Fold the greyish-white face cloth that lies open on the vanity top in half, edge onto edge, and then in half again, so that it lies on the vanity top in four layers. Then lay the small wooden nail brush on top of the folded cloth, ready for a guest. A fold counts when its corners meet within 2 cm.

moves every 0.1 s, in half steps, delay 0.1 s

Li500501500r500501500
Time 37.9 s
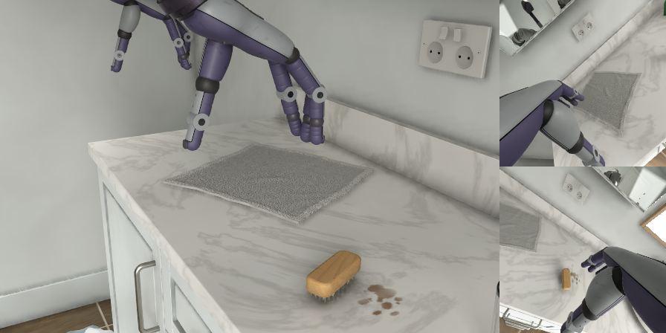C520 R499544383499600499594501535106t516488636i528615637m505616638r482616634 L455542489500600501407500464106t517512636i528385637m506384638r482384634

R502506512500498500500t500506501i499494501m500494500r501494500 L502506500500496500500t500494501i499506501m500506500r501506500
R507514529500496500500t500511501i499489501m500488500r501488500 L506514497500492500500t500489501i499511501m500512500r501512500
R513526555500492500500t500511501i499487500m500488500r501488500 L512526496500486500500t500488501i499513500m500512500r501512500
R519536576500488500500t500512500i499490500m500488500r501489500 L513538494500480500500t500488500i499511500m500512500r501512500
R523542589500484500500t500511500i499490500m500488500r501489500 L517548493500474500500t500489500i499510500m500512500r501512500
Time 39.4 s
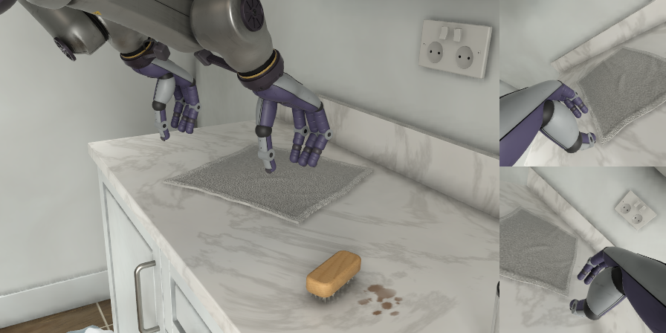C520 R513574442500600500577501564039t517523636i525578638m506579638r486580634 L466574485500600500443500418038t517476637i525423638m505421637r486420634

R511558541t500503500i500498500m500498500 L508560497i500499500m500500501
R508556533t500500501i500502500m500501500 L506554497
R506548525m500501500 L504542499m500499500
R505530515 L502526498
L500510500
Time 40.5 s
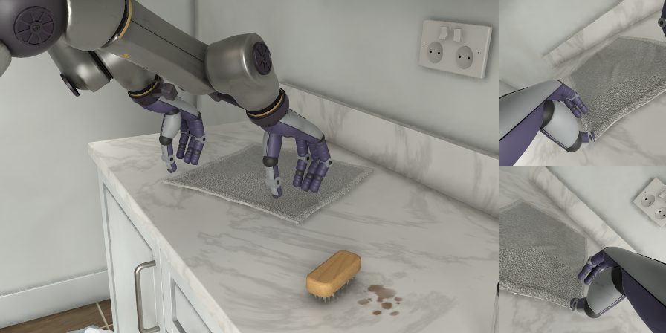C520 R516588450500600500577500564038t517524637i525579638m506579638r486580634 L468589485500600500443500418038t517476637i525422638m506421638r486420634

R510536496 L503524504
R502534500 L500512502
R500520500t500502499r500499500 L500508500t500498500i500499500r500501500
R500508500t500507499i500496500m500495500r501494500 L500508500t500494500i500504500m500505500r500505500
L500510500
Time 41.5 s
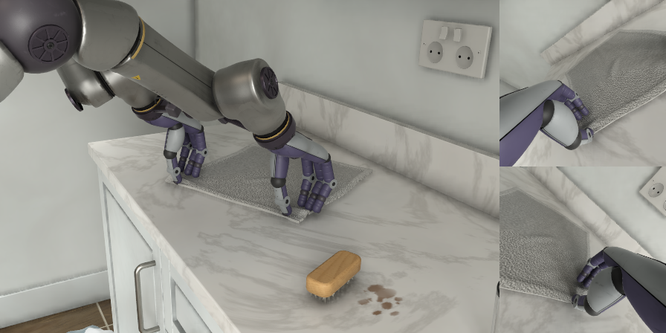C520 R518595450501600500577499564023t517531637i524572638m505571638r487569634 L469594486501600501443501418024t516468636i524427638m505429637r486429634

Ri500496500m500495500r501494500 Lr500505500
Rt500504500i500496500m500495500r501494500 Lt500497500i500504500m500504500r500505500
Rt500504500i500496500m500495500r501494500 L498510498t500496500i500504500r500505500
Rt500505500i500496500m500496500r501494500 Li500504500m500503501r500505500
R502510500t500505500i500496500m500496500r501494500 Lt500496500i500504500m500503501r500505500
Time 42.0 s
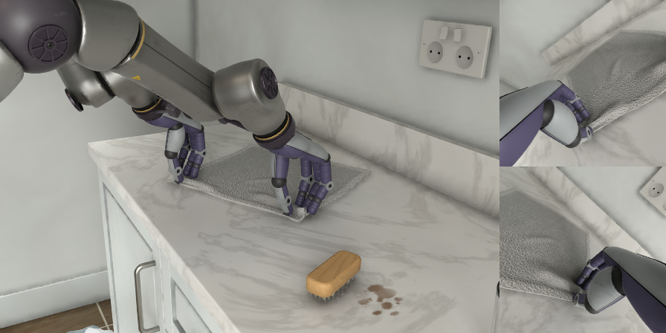C520 R518595450501600500577499564013t517535637i524566638m506563637r487559634 L469594486501600501443502418016t517465637i524433638m505433637r487437634

Rt500505500i500496500m500496500r501494500 L500508500t500496500i500504500m500504500r500505500
Rt500505500i500496500m500496500 Lt500495500i500504500m500504500r500505500
Rt500506500i500496500m500496500 Lt500495500i500504500m500504500r500505500
Rt500501499i500496500m500495500 Lt500495500i500504500m500504501r500505500
Ri500495500m500495500 Lt500494500i500505500m500504501
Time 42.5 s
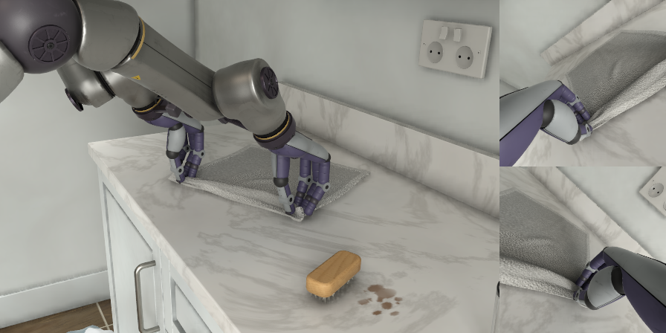C520 R518595450501600500577499564004t517539638i523561638m506559638r488553634 L469594486501600501443501418007t517461637i523438638m505439637r488445634

Ri500495500m500494500 Lt500498499i499505500m500505500
Ri499495500m500499500 Li499506500m500505500
Rt500502500i499494499 Li499507499m500506500
Rt500510498i500495498m500497498 Li499507498m500506499
R498512498t502522493i499488495m500493497 Lt501488497i499507497m500502498
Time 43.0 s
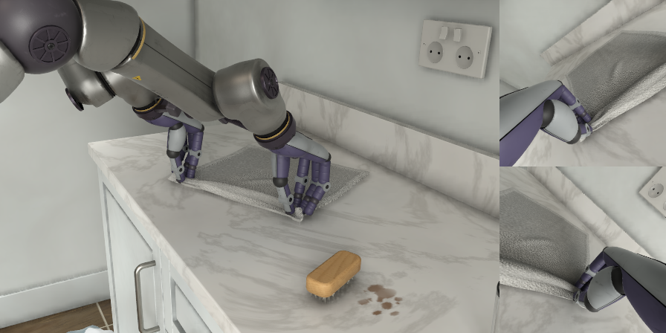C520 R519595450501600501577499564002t517537637i523556639m506555638r488553634 L469594486501600501443502418003t516463637i523443639m505444638r488447634

Rt503534486i498481491m500489495 Lt502474491i499513494m500505496
Rt504535484i498479490m500488494 Lt504463485i498520491m500508495
Lt504463483i498521490m500509495
hold
Rm500488494 Li498522490m500510495
Rt504534484i498478490
hold
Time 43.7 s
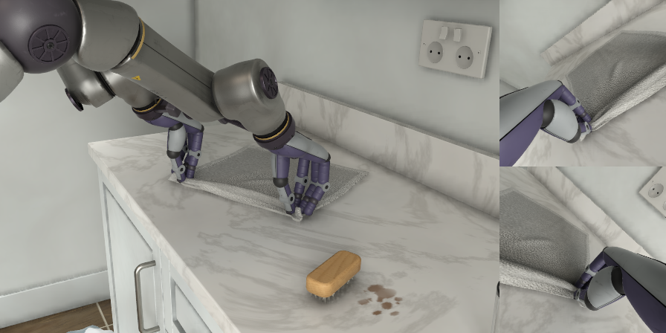C520 R518595450501600501577499564000t517540637i523557638m506554638r488553634 L469594486501600501443501418000t517460637i523443639m505445638r488447634

R493506493498502502500 L493502497498502502500t504464484
R479496483497504505500m500487494 L485492492495506505500
R463482474495508509500 L473478486493510505500i498523490
R450466466494512511500t504535484 L467466483491514508500t504464483m500511494
R440460459492514512500i498478490m500488493 L460460478489516508500
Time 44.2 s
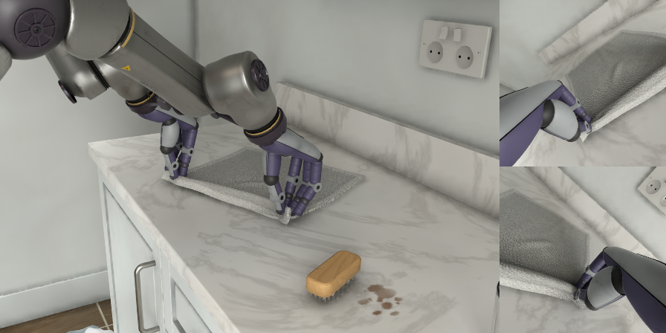C520 R511592445496600498580505560000t517540637i523556638m505554639r488553634 L464590483497600497438495422000t517459637i523443639m506445638r488447634

R438462456492516512500 L456462477489516508500i498523489
R436470456493516509500 L455468475491516508500
R434476454495514509500t504536484 L460476476493516507500
R431482453495514509500 L460482476495516507500
R431484453495514509500 L458484477495514507500
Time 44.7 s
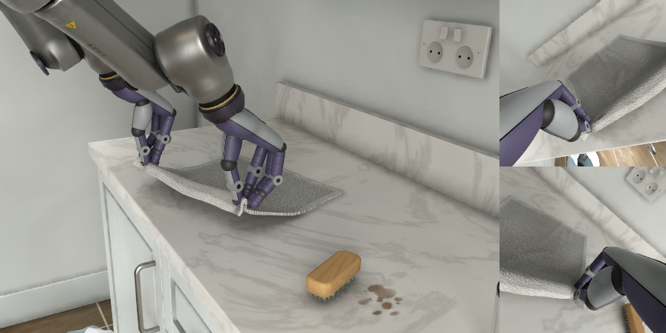C520 R493584432487599493587514547000t517540637i523556638m505554639r488553634 L452582476489599490427486433000t517459637i523443639m506445637r488447634

R431486453495514507500 L456486477495514507500
R433486452495514507500i498477490 L456486477495514505500
R443488461497512507500 L462488480495512505500
R457492471499510506500 L471492485495510505500
R475496482499506504500 L484496490m500510495
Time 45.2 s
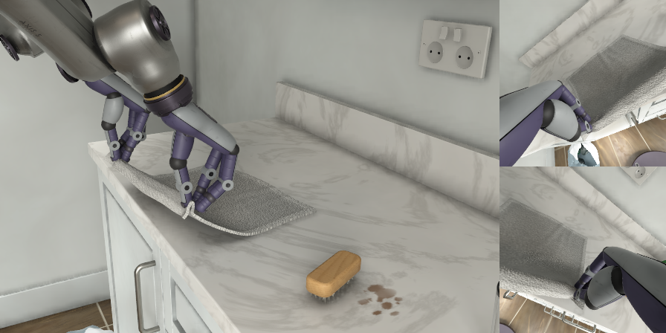C520 R477580421481598493591520536000t516540637i523556638m506554639r488553634 L441579470483598488421479442000t517459637i523443639m506446637r488447634

R488498492 L493498497
hold
L500500500
hold
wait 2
R514488510 L514490510502500500500
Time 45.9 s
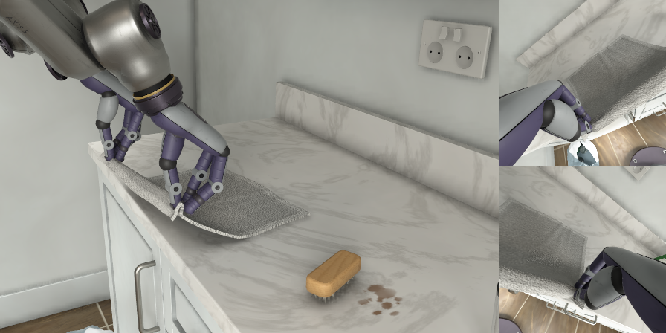C520 R476580420481598492591521535000t516540637i523556638m506554639r488553634 L440578470483598487421479443000t517460637i523443639m505446638r488447634

R530474521501500496500 L528482520504500497500
R544466535503500493500 L544478531503500493500
R558464543503500491500 L555478539505500491500
R567480550503500491500 L562490542507500493500
R569496551504500489500 L562504542507500493500
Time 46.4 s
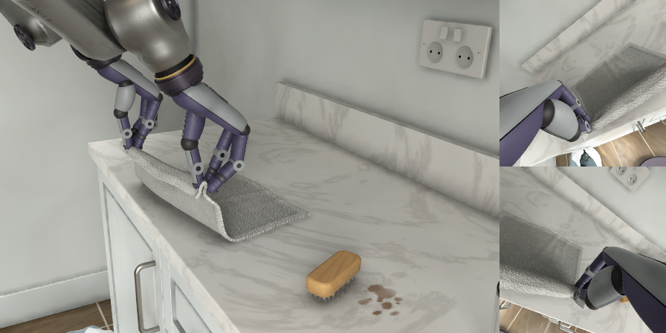C520 R487573428485599494592516536000t516540637i523556638m505554639r488553634 L451574478487599491420484442000t517460637i523443639m505446638r488447634

R567520552504498489500 L558522541507498491500
R561538547504498489500 L551536536506498489500
R551554538504500489500 L539548528507500491500
R539562528504500489500 L528552520507500491500
R525564518504500489500 L516552511507498491500
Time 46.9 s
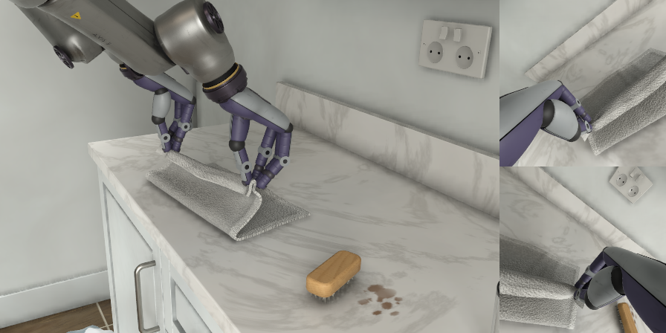C520 R503582440494600497593507537000t516540637i523556638m506554639r488553634 L464582487495600497420494441000t517459637i523443639m506446638r488447634

R514558512505500491500i498478490 L510544509505498491500
R512538512t503526489i499487494m500495495r500505500 L514530510t502474489i499515494m500503497r500495500
R519522515t501506497i501505500m500510500r499510500 L518516513502500498500t500494496i500498498m500491499r499487500
R516508511502500498500t500492500i501513500m500516499r498522502 L514506510t499508499i501487499m500482501r498483500
R507502505t500489500i501515500m500513499r499516501 L507500505t499512500i501486499m500484500r499489500
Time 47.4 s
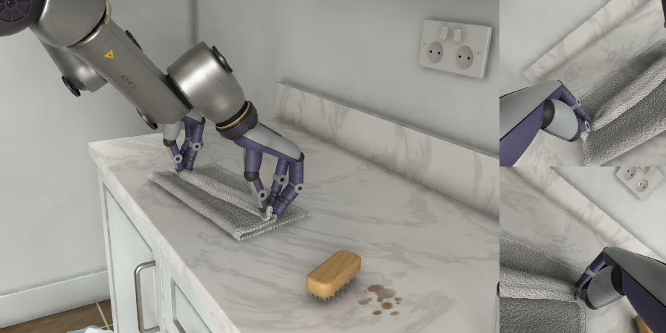C520 R508593444499600499593501537002t517542636i523560639m506560639r487559634 L469591491499600500420500440001t518457636i523439639m506441637r487439634

R500496500502500498500t500487501i501515499m500511499r499510499 L500498500502500498500t499515501i501487498m500487500r499491500
R498496498501500496500t500494500i501506499m500505499 L498496498501500496500t500507501i500495500m500496500
R495492497503500493500t500499500i500501499m500502500 L496492499503500495500t500502500m500500501
R495490497503500493500i500498500 L495490497505500493500t500499500i500502500m500502500
R495488495503500491500i500498500 L495488495505500493500i500501500
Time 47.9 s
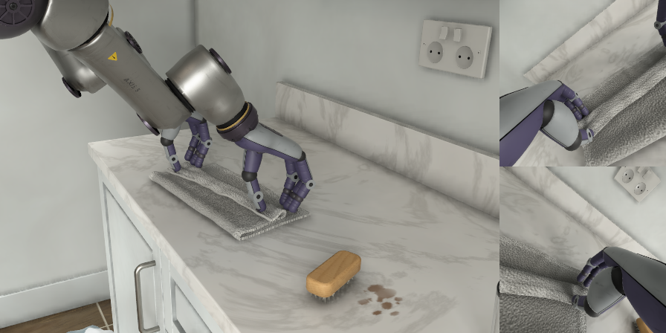C520 R508591444503600501593497537026t516530636i524574638m505573637r486573634 L469590491502600502420503440027t517470637i524427638m505427638r486427634

R495490497503500491500 L495490497505500493500i500501500
R498494498503500495500 L498492498
R498498500
hold
hold
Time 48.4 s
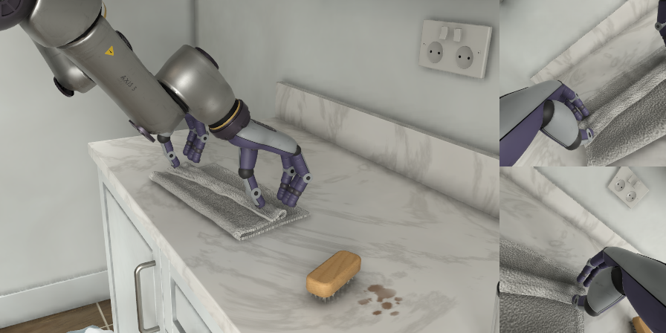C520 R508589444508600503593492537025t516531637i524572638m505572638r486573634 L468588490507600505420508440025t516470636i524428638m506428638r486427634

R489506494 L488506492
R482512489500498500500 L479514485
R484518489 L481518485
R491522493t500502500i500498500m500498500r500497500 L488522492t500498500i500502500m500502500r500504500
R498514498t500503500m500499500r501494500 L496516499i500501500m500501500r501506500
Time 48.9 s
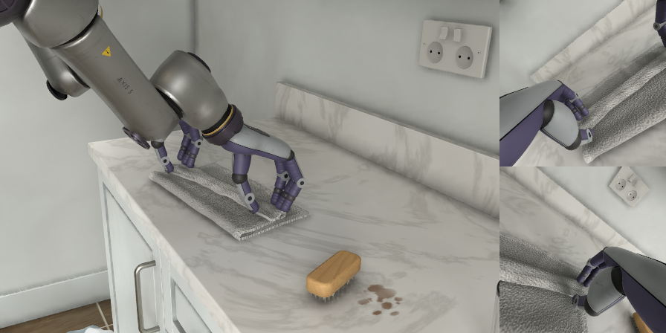C520 R505592442508600503592492538025t516531637i524572638m505572638r486573634 L465591487507600505420508440025t516470636i524428638m505428638r486427634

R502506502t501514497i499493498m500496499 L503506504t501487497i499507498m500504499
R504500501t503525491i499486495m500492497r500496500 L505500503t502475491i499514495m500507497r500504500
R506500501t503531487i499482493m500490496r500497500 L505500503t503469488i499518494m500510497
R506500501t503522490i499486495m500492497 L505500503m500508497r500502500
R505500503r500498500 L505500503t502484493i499512496r500502500
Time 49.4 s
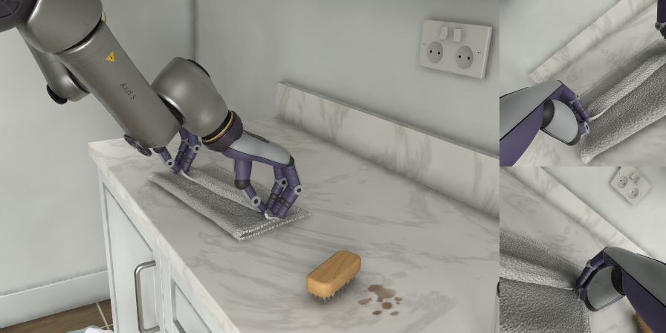C520 R506593442508600503592492538000t518548632i524564636m505563635r487566634 L466592488507600505420508440000t518451632i524437636m506437635r487434634

R505500503t502517492i499486495m500496499r500498500 L505500503502500498500t502483493i499514495m500505499r500503500
R505500503t502517492i499485495m500496499r500497500 L505500503t502483492i499515494r500503500
R507500503t502518492i499484494m500495499r500497500 L505500503500500500500t502482491i499516494m500506498r500503500
Ri499483494m500495499 L505498503t502481491i499517494m500506498r500503500
R502500502t502519491m500494498r500498500 Lm500506498
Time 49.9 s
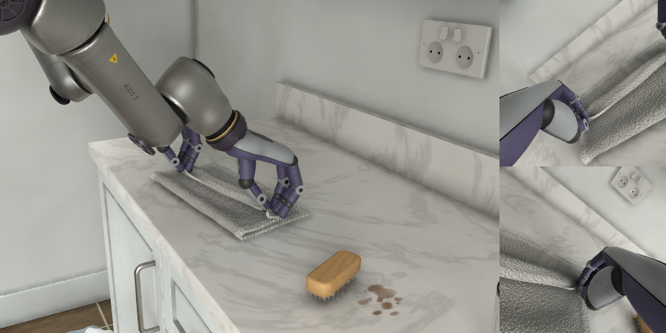C520 R507593443508600503592492538000t518550632i524564637m506561635r487562634 L467592489507600505420509440000t518451632i524436637m506438636r487438634

R502500500i498482493r500498500 Li499518494m500507498r500502500
Rt503520491i498481493m500494498r500498500 Lt502480490i499518493r500502500
Rr500498500 Lt503479490m500507497
Lt503478490i498518492m500507497r500502500
Rt503521490i498480492m500493497r500498500
R500498500 L502500502i498519492
R502492502t503522490m500492497r500498500 L512492508t503478489m500508496r500501500
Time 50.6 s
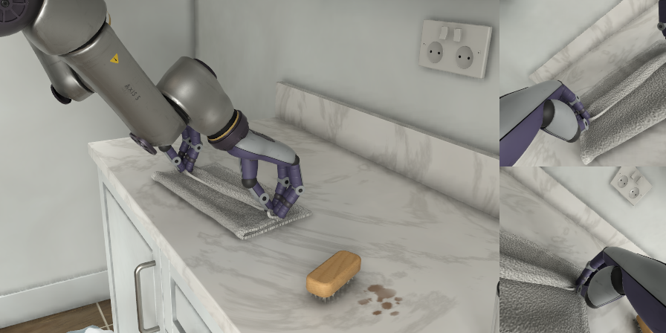C520 R507593443508600503592492538000t518550633i524564638m505560636r488559634 L467592489507600505420509440000t518451633i523437638m505439637r488442634

R507486507t503522489i498479491 L521486515i498520492
R516488513 L532490523
R525498518t503523488i498478491m500492496r500499500 L539498528t503477489
R525510518 L535510527m500509496r500501500
R521514515t503522489 L523516518t502479490
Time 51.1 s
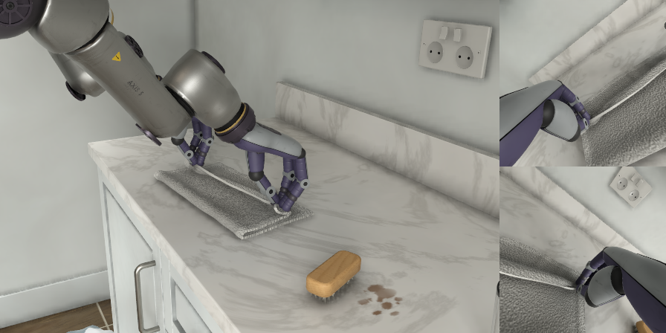C520 R511591446507600503592492538000t518551633i524564638m505559637r488557634 L474590495507600505420509440000t518449633i523440637m506440637r488443634

R513510508t501512494i499485494m500497498r500504500 L512512510t501488495i499510495m500504498r500497500
R507504503t500494501i500498498m500506500r499508500 L505504505t500506501i500498499m500495500r499489500
R504500501t499482503i501507499m500512501r499514500 L502502502t499518504i501489501m500490501r499491499
R502500502t499480504i501509500m500513502r499509499 L502502502t499521504i501489501m500489501r499488500
R502500502t499480503m500508501r499508500 L502500502t498520503i501491501
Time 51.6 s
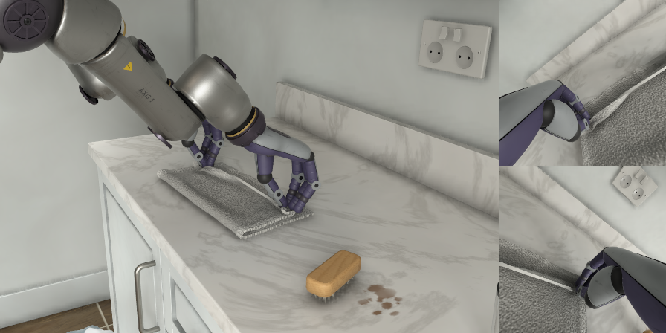C520 R514593448508600503592492538008t517542635i524566637m506567637r487567634 L477592497507600505420509440008t517458635i524434637m506433638r487434634

R505500505t499491501i500503500 L505502503t499515501m500497500
R514500512t500499500 L516502510t499511501i500499500
R526496520 L525498518m500501500
R532484523 L532486523t500503500i500501500
R532470523 L532474523t500499500
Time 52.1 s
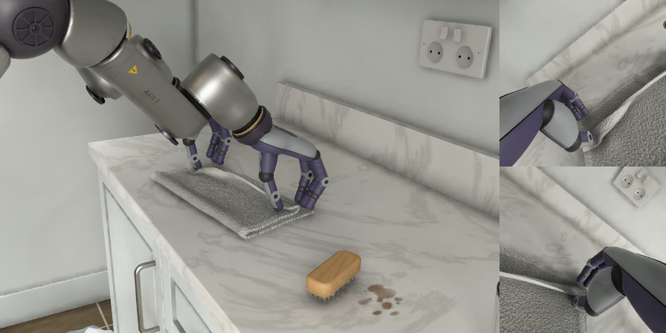C520 R518593451507600503592492538025t516530637i524571638m505572638r486572634 L481591500507600505420508440033t516477638i524428638m506428638r486428634

R523466516 L525468516t500497500
R512470510 L514468510t500494500
R505480505 L507480505t501493500
hold
L500500500
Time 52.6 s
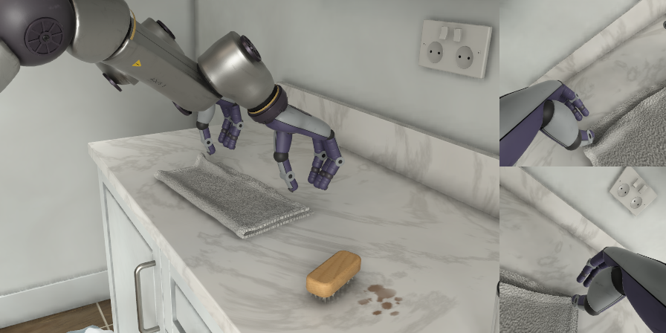C520 R522586454507600503592492538024t517531637i524571638m505572638r486572634 L485585503507600505420509440025t516470637i524429638m505428638r486428634

hold
L498500498t500502500i500498500m500498500r500498500
L486500488498500500500t500508500i501492500m500492500r499492500
L472500478496500503500
L458502468497500505500
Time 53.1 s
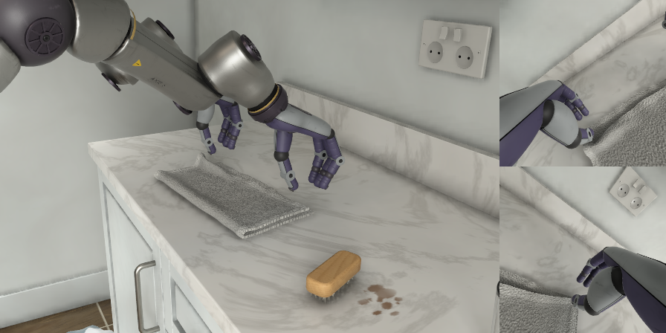C520 R522586454507600503592492538024t517531637i524571638m506572638r486572634 L484585502507600505420508440029t517471637i524426638m505426638r486425634

L453510463495502507500
L460520470
L472532480498500502500
L480532487
L486526490
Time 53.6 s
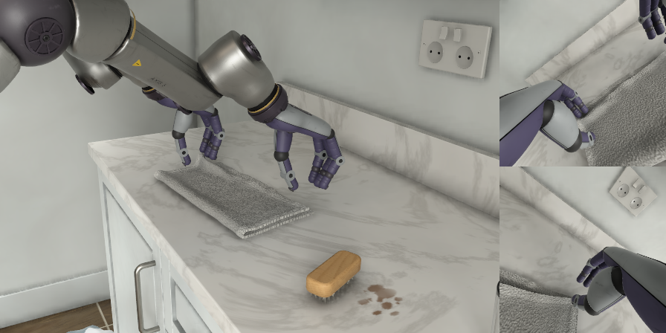C520 R522586454507600503592492538024t517531637i524571638m506572638r486572634 L474590494503600502420504440039t517477637i525421638m505420638r486420634

L493514495
L498506498
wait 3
L500502500
L502504500t500503499i500497500m500497499r500497500
L502504502i500496500m500496499
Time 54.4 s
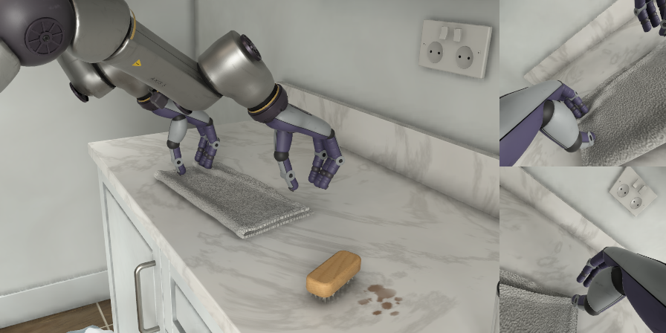C520 R522586454508600503592492538024t517531637i524571638m505572638r486572634 L472592493503600502420504440040t517477637i525421638m505420638r486420634

L505502503t500504500i500495500m500495500r500497500
L505502505t500504500i501495500m500495500r500496500
L505502503t500505500i500495500m500495500r500495500
L505502503t500505500m500496500r500495500
L507502503t500506500i500497500m500497500r500496500
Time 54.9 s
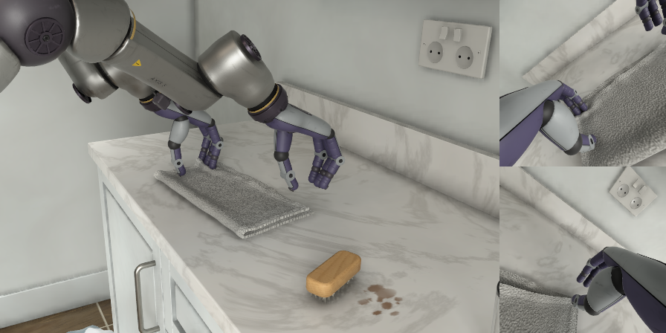C520 R522586454508600503592492538024t517531637i524571638m505572638r486572634 L473593494503600502420504440053t516482637i526413638m505413637r485413634

L507504505t500507500i500496500m500496500r500496500
L505502505t500508500i500496500m500496500r500496500
L505502505t501509500i501495500m500495500r500495500
L505502503i500495500m500495501
L505502503t500509500i501493500m500493501r500495500
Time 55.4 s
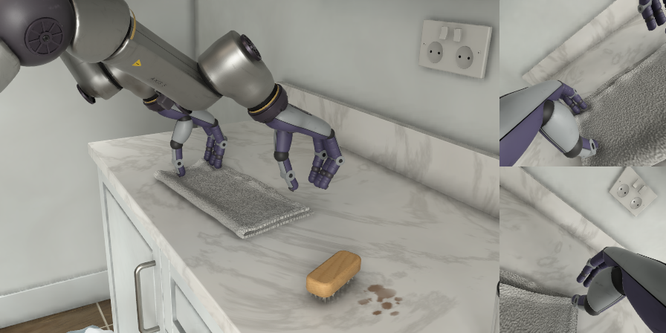C520 R522586454508600503592492538024t517531637i524571638m506572638r486572634 L475593495503600502420504440067t516491637i526408638m505408637r484407634

L504502501i501493500m500493501
Lm500494500
Li500499500
L500502500t500497500i500503500m500501499r500504500
Lt501489500i499507500m500505499r500505500
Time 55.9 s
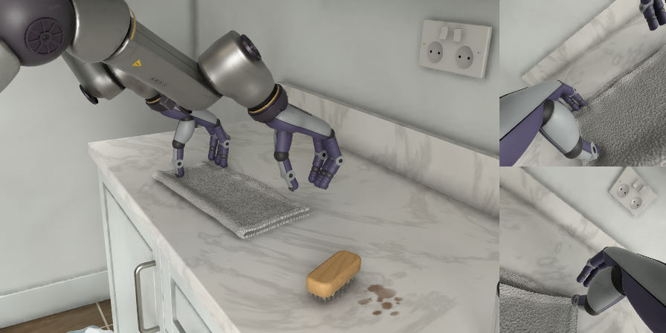C520 R522586454508600503592492538024t517531637i524571638m506572638r486572634 L476594495503600502420504440080t516497637i527401638m506400638r484403634

Lt501479499i499511500m500508499
Lt501476499i499512500m500509500
Lt501484499i499510500m500508500r500505500
Lt500491499i499508499m500508500r501509500
Lt500496499i499507499m500508500r501511500
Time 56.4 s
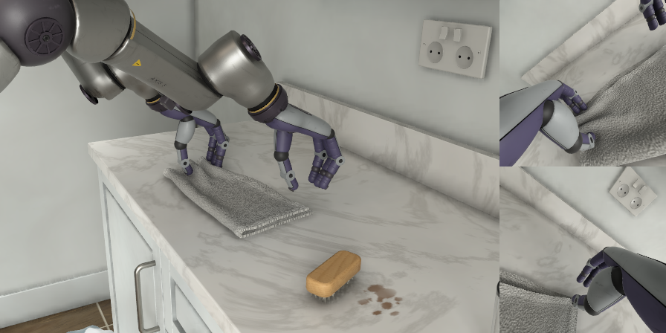C520 R522586454508600503592492538024t517531637i524571638m506572638r486572634 L476594495503600502420504440044t517474636i525416638m505411637r485410634

Lt500499500m500507500r501510499
Lt500501500i500502500r501507499
Lt500502501m500503500r500505500
Lt499503501r500503500
Lr500502500
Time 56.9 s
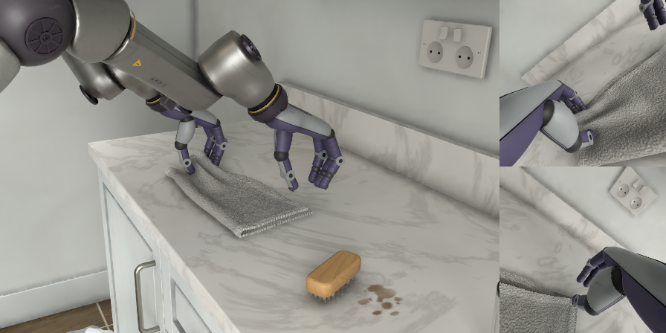C520 R522586454508600503592492538024t517531637i524571638m505572638r486572634 L476594495503600502420504440036t517473636i525421637m506420637r486423634

Lr500502500
Lm500501500
L500500500t500502500
Lt500506501i500496501m500497501r500496501
Lt500514501i501488501m500488501r499486501
Lt500520501i502482501m500482501r498482501
Lt500518500i501485500m500484500
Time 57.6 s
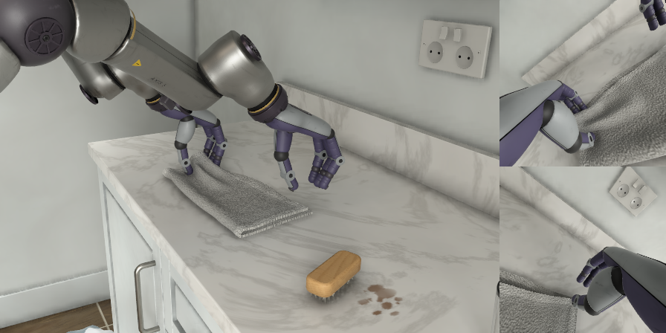C520 R522586454508600503592492538024t517531637i524571638m506572638r486572634 L476593495503600502420504440052t516482637i526413638m505414638r485417635

Lt500515499r499487499
Lt500510499
Lt500507499
Lt501507499i500497500m500497500r500496500
L500494500t501507499i500495500m500495500r500495500
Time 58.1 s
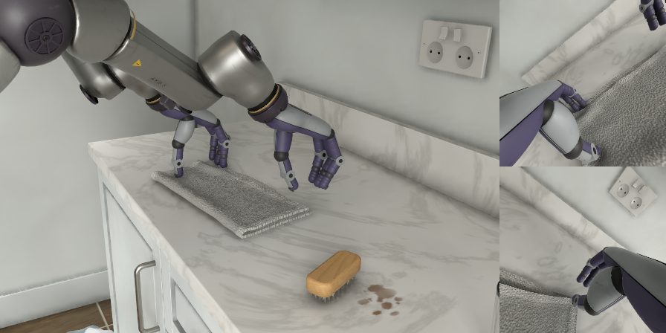C520 R522586454507600503592492538024t517531637i524571638m506572638r486572634 L476593495503600502420504440082t516500636i527402638m506401638r484401634

L500486500i500497500m500497500r500497500
L500476500t500507500i501494500m500494500r499494500
L500470500t500500501m500496500
L500470500t500497501i500497500r500497500
L500476500
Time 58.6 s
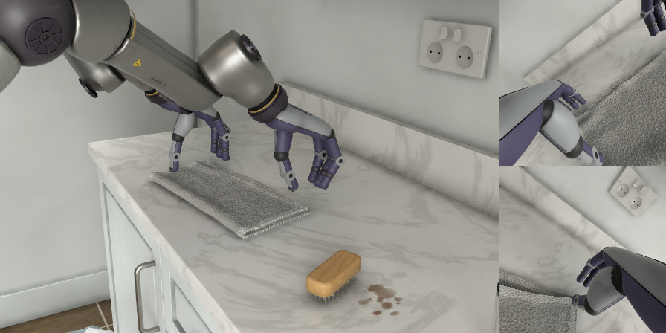C520 R522586454507600503592492538024t517531637i524571638m505572638r486572634 L475588495503600502420504440097t517508636i528394638m505394638r483393634

L500486500
hold
hold
R499490494 L507484493500508500500t499498500i500501500m500502500r500501500
R498480486 L513468482500516500500t499492500i499507500m500508500r501507500
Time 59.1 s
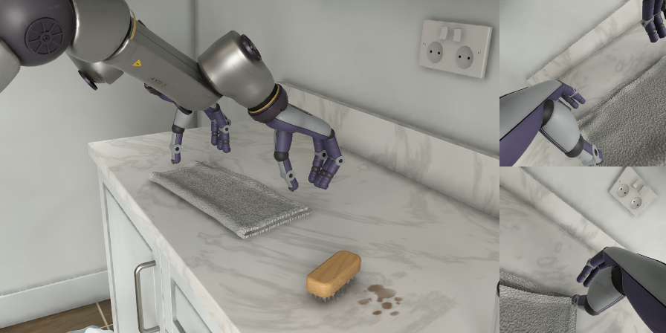C520 R522586454507600503592492538024t517531637i524571638m505572638r486572634 L476586495503600502420504441094t517504637i528394638m506394638r483393634

R498466474 L522456464500526500500t500488500i499511500m500512500r501511500
R496464466500502500500t500498500i500503500m500503500r500503500 L529458453500534500500t500489500i499510500m500512500r501511500
R499464456500508500500t500492500i501509500m500508500r499509500 L530468450500542500500t500489500i499510500m500512500r501511500
R500474453500516500500t500487500i501514500m500513500r499511500 L526484459500544500500t500489500i499510500m500512500r501511500
R502482453500528502500t500487500i501513500m500513500r499512500 L524494461500542500500t500490500i499510500m500512500r501511500
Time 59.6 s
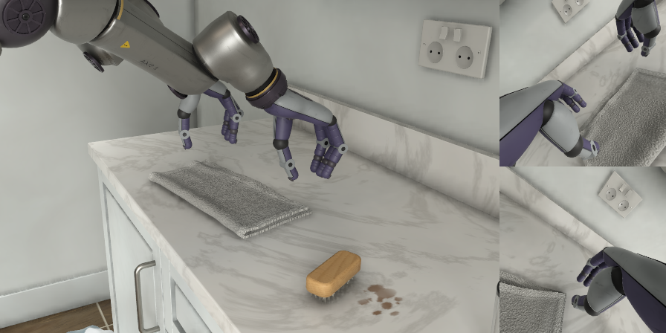C520 R522577445508600503594492534034t516526637i525577638m505577638r486578634 L482576485503600501406503467064t517489637i526408638m506410638r485408634

R503488455500538502500r499508500 L523496466500538500500t500490500i499511500m500505500r501510499
R503492455500540502500 L521498468500532500500t500497500i499506500m500505500r501506499
R502494453500540502500r500502500 L517498471500530500500t500498500i500505500
R504496451500540502500 L516500473502526500500t500501500m500501500r500501500
R506496448500540502500 L516498473502526500500t500495499i500505499m500502499
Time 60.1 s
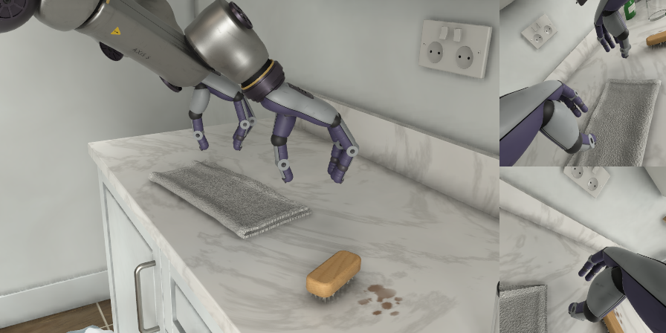C520 R522574432507600501600493500055t516516637i526587638m505588638r485588634 L488575476503600500400503499043t517480637i525420638m506420638r486419633

R506496448501542504500 L518500473500526502500t500498500i500500499m500500499
R506496450499542504500 L517500471500528502500t500498500m500501500
R504498453498540502500 L519500466500530500500i500498500
R505500455500540502500 L521498466500532500500t500499500
R505500459500540502500 L524500461500538502500
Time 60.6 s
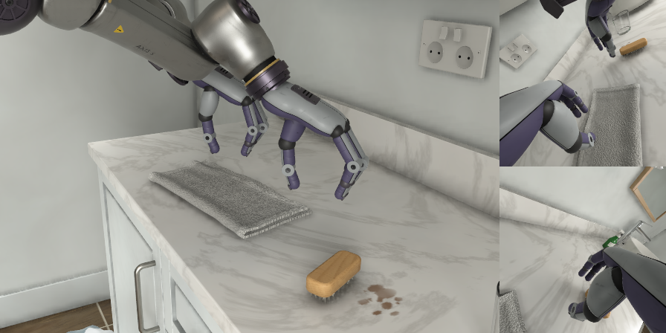C520 R524573419505600499592495462056t516516637i526587638m506588638r485588634 L492575468502600500403502524040t517477637i525420638m505421638r486419634

R504502461498538502500 L527500455500544500500m500499500
R503504457498530502500 L530502450500550500500
R504508451498520502500 L531506452500552500500
R505516446500510500500 L529514453498546500500
R505522446500504500500 L527520455498536500500
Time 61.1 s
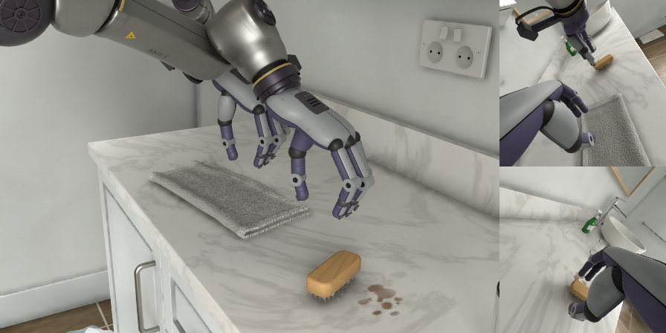C520 R525574407503600498579496438056t516516637i526587638m506588638r485588634 L500576455501600500422501563040t517477637i525420638m506420638r486419634

R506526448 L527534457500526500500
R503530459 L526546461500520500500
R503524467 L519546470500516500500
R502518477 L513538480500512500500
R500508490 L508522488500506500500
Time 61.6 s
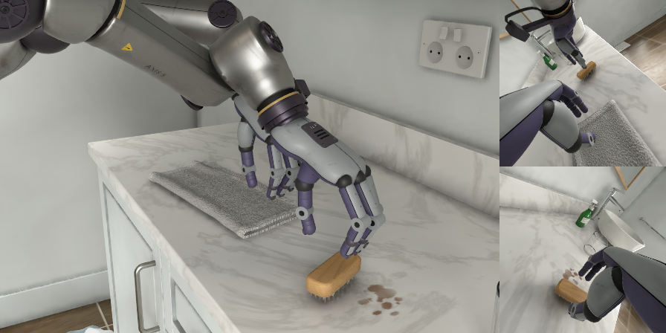C520 R526581395503600498578497437056t516516637i526587638m506588638r485588634 L506586445501600500437501578040t517477637i525420638m505420638r486419634

hold
hold
hold
L498502502
L493518509
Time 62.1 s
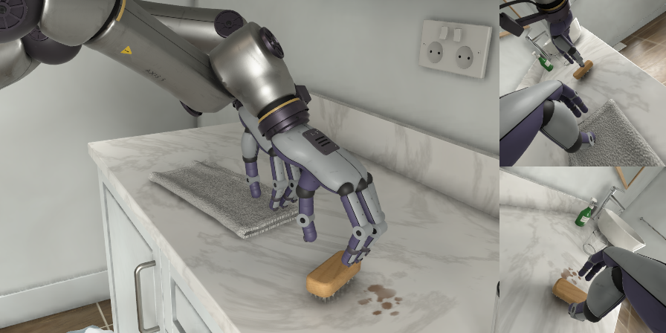C520 R526582394503600498578496438056t516516637i526587638m506588638r485588634 L507588444501600499439501579040t517477637i525420638m506420638r486419634

L489532516
L492528513
L497516505t500497500i500502500m500503500r500502500
Lt500495500i500504500m500505500r500504500
L500506500m500505500r500504500
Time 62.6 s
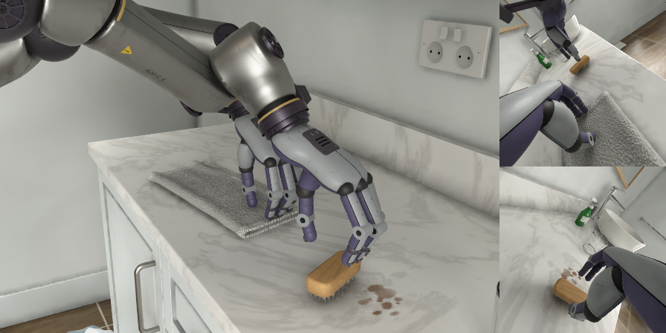C520 R526582394503600498578497438056t516516637i526587638m505588638r485588634 L505594447501600499439501579036t517475637i525422638m505422638r486421633

L500508500t500495500i500504500m500505500r500504500
L500510500t500496500i500504500m500505500r500504500
L500510500t500496500i500504500m500505500r500504500
Lt500495500i500504500m500505500r500504500
L498510500i500504500m500505500r500504500
